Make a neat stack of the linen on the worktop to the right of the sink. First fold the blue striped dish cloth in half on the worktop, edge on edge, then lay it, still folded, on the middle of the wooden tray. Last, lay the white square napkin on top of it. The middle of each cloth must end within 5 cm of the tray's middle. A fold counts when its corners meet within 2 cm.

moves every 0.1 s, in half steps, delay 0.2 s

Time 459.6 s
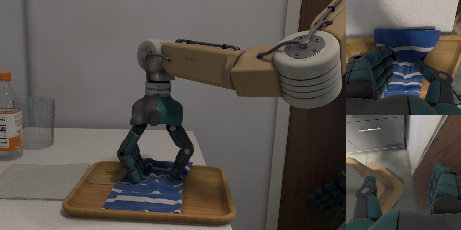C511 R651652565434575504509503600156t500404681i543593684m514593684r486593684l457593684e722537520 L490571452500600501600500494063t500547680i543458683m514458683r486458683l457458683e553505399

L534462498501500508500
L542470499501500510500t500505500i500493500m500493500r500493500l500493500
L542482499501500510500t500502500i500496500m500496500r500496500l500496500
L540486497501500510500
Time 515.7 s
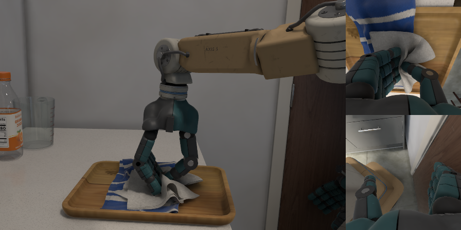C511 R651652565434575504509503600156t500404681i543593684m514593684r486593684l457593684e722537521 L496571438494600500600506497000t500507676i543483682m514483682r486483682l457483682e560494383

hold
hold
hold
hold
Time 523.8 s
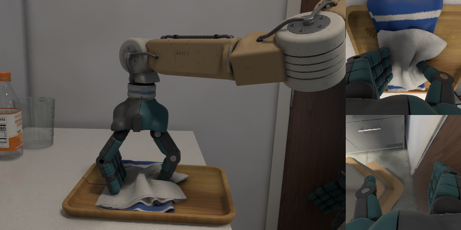C511 R651652565434575504509503600156t500404681i543593684m514593684r486593684l457593684e722537520 L482571438499600500600501497071t500551680i543454684m514454684r486454684l457454684e552497394

L535428522502492518500t500501500i500498500m500498500r500498500l500498500
L554434531503486524500t500507500i500491500m500491500r500491500l500491500
L566444542506482528500t500502500i500497500m500497500r500497500l500497500
L566452546508482529500t500507500i500492500m500492500r500492500l500492500
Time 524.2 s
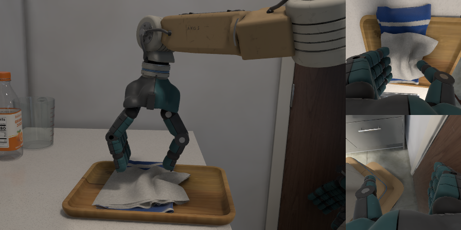C511 R651652565434575504509503600156t500404681i543593684m514593684r486593684l457593684e722537521 L488557442486599501599514504076t500553680i543451684m514451684r486451684l457451684e554484382

L564454546508484529500t500511500i500489500m500489500r500489500l500489500
L551464536507488521500t500514500i500486500m500486500r500486500l500486500
L533476522506492513500
L515488510
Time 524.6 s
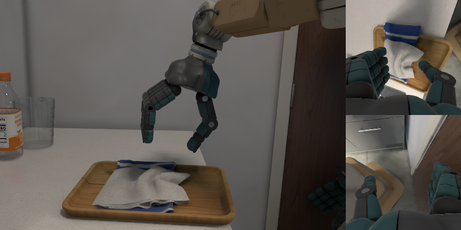C511 R651652565434575504509503600156t500404681i543593684m514593684r486593684l457593684e722537521 L501548451465594502592534517097t500562681i543439684m514439684r486439684l457439684e558475376

hold
hold
hold
L498500496500502498500t500499500
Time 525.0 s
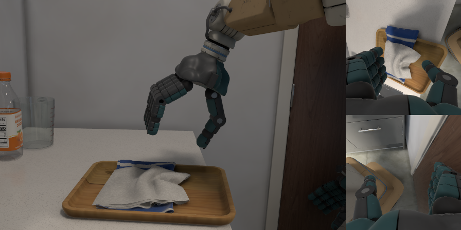C511 R651652565434575504509503600156t500404681i543593684m514593684r486593684l457593684e722537521 L503547453463593503591536519108t500568680i543434684m514434684r486434684l457434684e558475375

L491504493499506494500t500497500i500502500m500502500r500502500l500502500
L482510486496508488500i500501500m500501500r500501500l500501500
L476516483494508487500t500490500i500504500m500504500r500504500l500504500
L473518481496510484500t500496500i500504500m500504500r500504500l500504500
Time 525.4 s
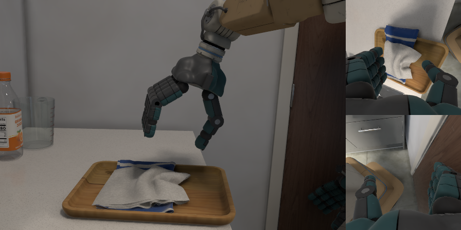C511 R651652565434575504509503600156t500404681i543593684m514593684r486593684l457593684e722537521 L500548451468595503594532515106t500567680i543435684m514435684r486435684l457435684e557475376

L473516481496510484500t500495500i500505500m500505500r500505500l500505500
L475514481496510486500t500496500i500505500m500505500r500505500l500505500
L475516481496510484500t500495500i500505500m500505500r500505500l500505500
L474516483496510486500t500495500i500505500m500505500r500505500l500505500
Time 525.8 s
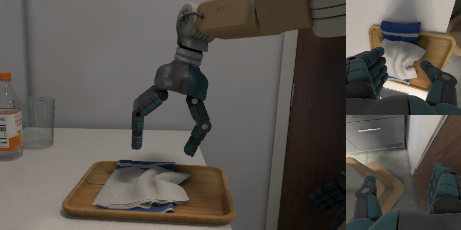C511 R651652565434575504509503600156t500404681i543593684m514593684r486593684l457593684e722537521 L494553447480598502598520507096t500562680i543440684m514440684r486440684l457440684e555480379

L474516483496510486500t500495500i500505500m500505500r500505500l500505500
L475518481496510486500t500495500i500505500m500505500r500505500l500505500
L478520483498510486500t500495500i500505500m500505500r500505500l500505500
L486530488499508490500t500495500i500505500m500505500r500505500l500505500
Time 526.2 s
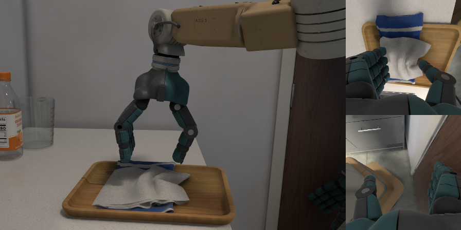C511 R651652565434575504509503600156t500404681i543593684m514593684r486593684l457593684e722537521 L487558443492600501600508498086t500557680i543445684m514445684r486445684l457445684e553488386

L493538491497504494500t500495500i500505500m500505500r500505500l500505500
L499534496498502498500t500495500i500505500m500505500r500505500l500505500
L504524499i500502500m500502500r500502500l500502500
L504510499t500488498i500505499m500505499r500505499l500505499
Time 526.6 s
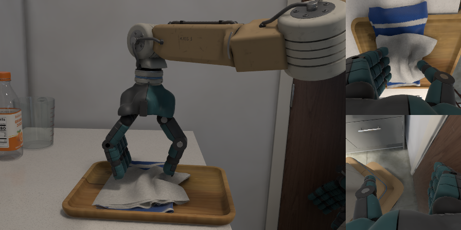C511 R651652565434575504509503600156t500404681i543593684m514593684r486593684l457593684e722537520 L485566441499600501600501494075t500552680i543451684m514451684r486451684l457451684e552495392

Lt500498500i500501500m500501500r500501500l500501500
L504496499t500491499i500505500m500505500r500505500l500505500
Lt500503500i500500501m500500501r500500501l500500501
hold
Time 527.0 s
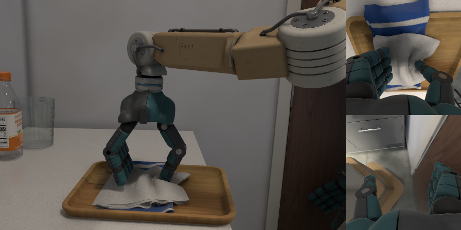C511 R651652565434575504509503600156t500404681i543593684m514593684r486593684l457593684e722537520 L485568441499600500600501493067t500546680i543454683m514454683r486454683l457454683e553497392

Lt500504501i500498500m500498500r500498500l500498500
hold
hold
L502500500t500501500
L502504500
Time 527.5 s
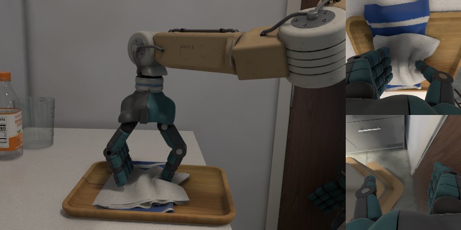C511 R651652565434575504509503600156t500404681i543593684m514593684r486593684l457593684e722537521 L485568441499600500600501494070t500549680i543454684m514454684r486454684l457454684e553497392

L502506502
L502504502
L504504499
L504506499
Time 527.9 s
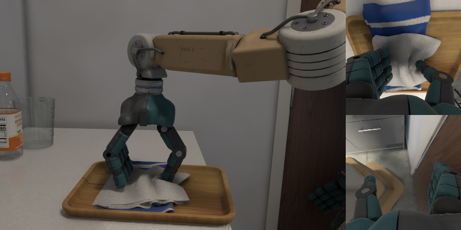C511 R651652565434575504509503600156t500404681i543593684m514593684r486593684l457593684e722537521 L485570441499600500600501494070t500549680i543453684m514453684r486453684l457453684e553498393

L504508499
L502506502
L502496500
hold
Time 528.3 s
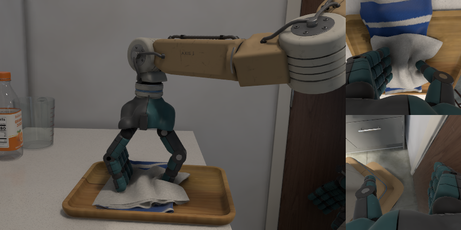C511 R651652565434575504509503600156t500404681i543593684m514593684r486593684l457593684e722537520 L485571441499600500600501494070t500549680i543453684m514453684r486453684l457453684e553499394

hold
hold
hold
Lr500501500
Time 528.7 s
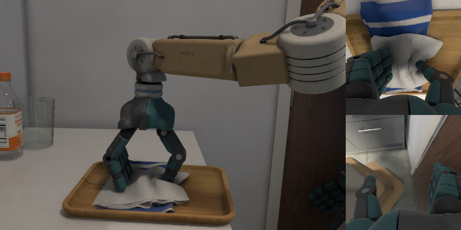C511 R651652565434575504509503600156t500404681i543593684m514593684r486593684l457593684e722537520 L485571441499600500600501494070t500549680i543453684m514453684r486453684l457453684e553499393

hold
L504500499
Lt500503501i500498500m500498500r500498500l500498500
L506502501500500502500t500504501r500497500
L508502501t500505501i500497500m500497500r500496500l500497500
L510502499t500507500i500496500m500496500r500494500l500496500
L510504499i500498500m500498500r500497500l500497500
L512504498t500510500i500495500m500495500r500495500l500495500
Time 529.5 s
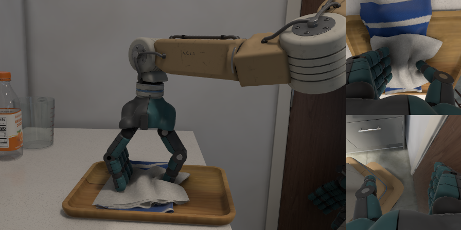C511 R651652565434575504509503600156t500404681i543593684m514593684r486593684l457593684e722537520 L486571441498600500600502493074t500551681i543451684m514451684r486451684l457451684e554499393

L512502498i500498500m500498500r500498500l500498500
L512502498t500512500i500494500m500494500r500493500l500494500
L512502498t500509500i500497500m500497500r500496500l500497500
L510502499t500512499i500493500m500493500r500491500l500493500
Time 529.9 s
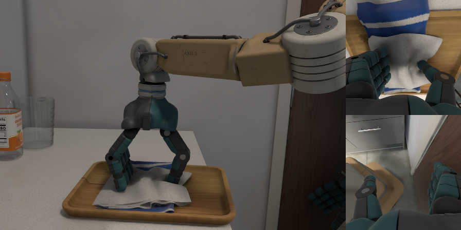C511 R651652565434575504509503600156t500404681i543593684m514593684r486593684l457593684e722537520 L487571441498600500600502493084t500557680i543447684m514447684r486447684l457447684e554499392

L510502499i500496500m500496500l500496500
L512502498500500502500t500511499i500494500m500494500r500489500l500492500
L510502499m500495500r500490499l500493500
L510502499t500509499i500494500m500494500r500488499l500491499
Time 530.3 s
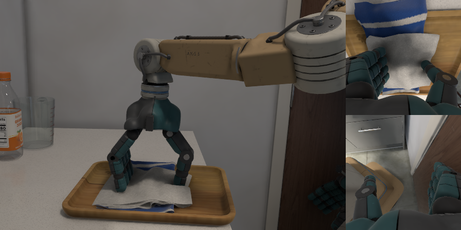C511 R651652565434575504509503600156t500404681i543593684m514593684r486593684l457593684e722537520 L489572441498600500600502493100t500567680i543441684m514441684r486441684l457441684e555498390

L510502501t500508500i500496500m500495500r500488499l500491500
L510502499t500509500i500496500m500495500r500487499l500490500
L510502499t500507500i500498500r500489499
hold
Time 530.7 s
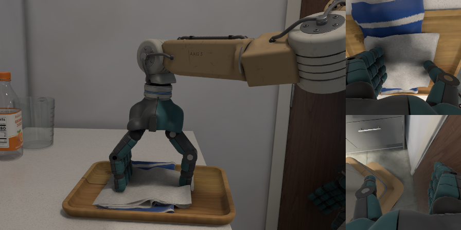C511 R651652565434575504509503600156t500404681i543593684m514593684r486593684l457593684e722537520 L490572441498600500600502493115t500574680i543433683m514433683r486433683l457433683e556498390

Lt500500501r500496499l500498500
L506502499t500490501i500505500m500505500r500503500l500504500
Lt500481502i500508501m500508501r500508501l500508501
Lt500474501i500511501m500511501r500510501l500510501
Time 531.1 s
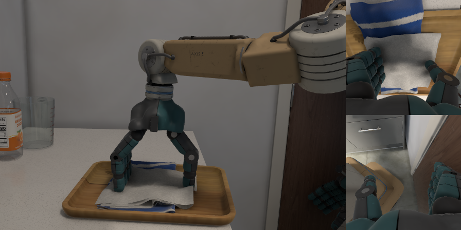C511 R651652565434575504509503600156t500404681i543593684m514593684r486593684l457593684e722537520 L490572440498600500600502493120t500576680i543430683m514430683r486430683l457430683e556498390

Lt500478501r500509501l500509501
Lt500486500i500507500m500507500r500507500l500507500
Lt500491499i500507499m500507499r500507499l500507499
Lt500495499i500506499m500506499r500506499l500506499
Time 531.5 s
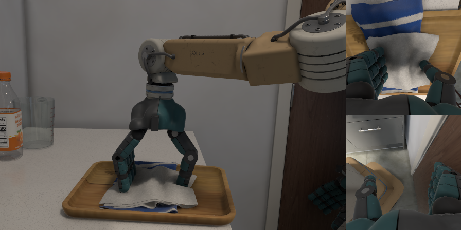C511 R651652565434575504509503600156t500404681i543593684m514593684r486593684l457593684e722537520 L491572440499600500600501493093t500558681i543439684m514439684r486439684l457439684e556498390

Li500506500m500506500r500506500l500506500
Li500505500m500505500r500505500l500505500
Lt500498500i500504500m500505500r500504500l500504500
Lt500499500i500504500r500503500l500503500
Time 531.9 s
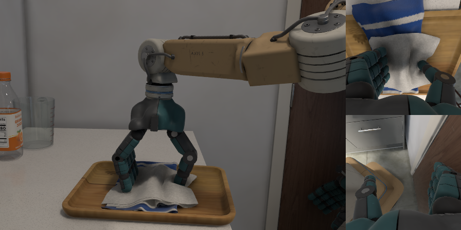C511 R651652565434575504509503600156t500404681i543593684m514593684r486593684l457593684e722537520 L491572440498600500600502493084t500555680i543445684m514445684r486445684l457445684e556498390

Lr500503500l500503500
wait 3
L504486499
L506464501501498504500t500499500i500501500r500501500l500501500
L512440513501496508500t500504500i500496500m500496500r500496500l500496500
L521426525504492514500t500501500i500498500m500498500r500498500l500498500
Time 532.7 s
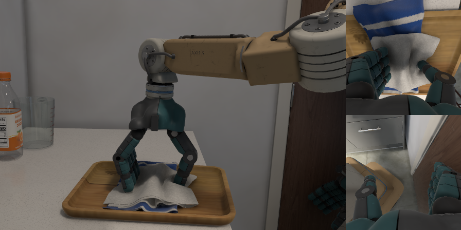C511 R651652565434575504509503600156t500404681i543593684m514593684r486593684l457593684e722537520 L490570440498600500600502494081t500555680i543449683m514449683r486449684l457449683e556495388

L532432542507488523500t500507500i500492500m500492500r500492500l500492500
L542446557510484529500t500502500i500498500m500498500r500498500l500498500
L544454563514482530500t500507500i500493500m500493500r500493500l500493500
L545454565514482530500t500503500i500498500m500498500r500498500l500498500
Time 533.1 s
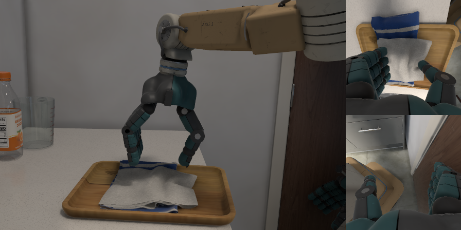C511 R651652565434575504509503600156t500404681i543593684m514593684r486593684l457593684e722537521 L495556447483598503599517501088t500558680i543444684m514444684r486444684l457444684e557483380

L543454565514482530500t500508500i500493500m500493500r500493500l500493500
L540458563516484528500t500503500i500498500m500498500r500498500l500498500
L532466548513488523500t500507500i500494500m500494500r500494500l500494500
L522476529508492515500t500511500i500490500m500490500r500490500l500490500
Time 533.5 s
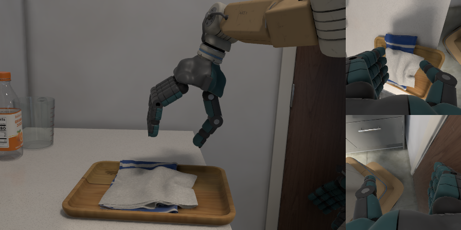C511 R651652565434575504509503600156t500404681i543593684m514593684r486593684l457593684e722537521 L504546462459591509590539518098t500563680i543439684m514439684r486439684l457439684e561491380

L510488515t500513500i500488500m500488500r500488500l500488500
hold
L500498500500500500500
L502498500
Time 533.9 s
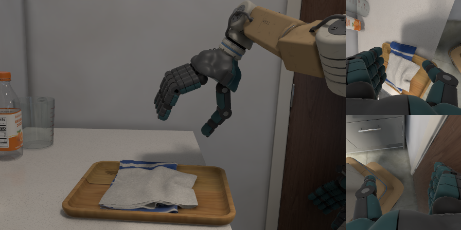C511 R651652565434575504509503600156t500404681i543593684m514593684r486593684l457593684e722537520 L508542468450586511585546525117t500572680i543429684m514429684r486429684l457429684e564499383

hold
hold
hold
hold
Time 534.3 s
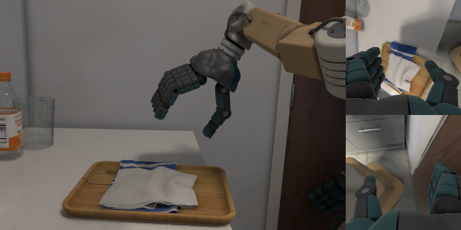C511 R651652565434575504509503600156t500404681i543593684m514593684r486593684l457593684e722537520 L507542468450586511585546525124t500576680i543427684m514427684r486427684l457427684e564499383

hold
hold
hold
hold
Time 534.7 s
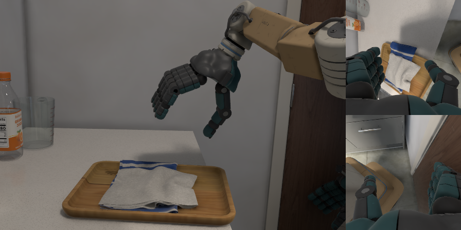C511 R651652565434575504509503600156t500404681i543593684m514593684r486593684l457593684e722537520 L507542468450586511585546525124t500576680i543427684m514427684r486427684l457427684e564499383

hold
hold
hold
hold
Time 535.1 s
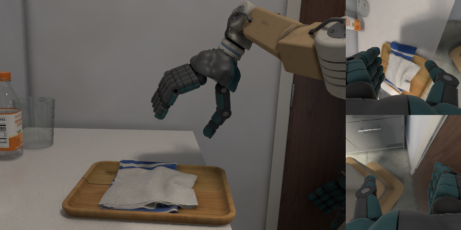C511 R651652565434575504509503600156t500404681i543593684m514593684r486593684l457593684e722537520 L507542468450586511585546525124t500576680i543427684m514427684r486427684l457427684e564499383

done
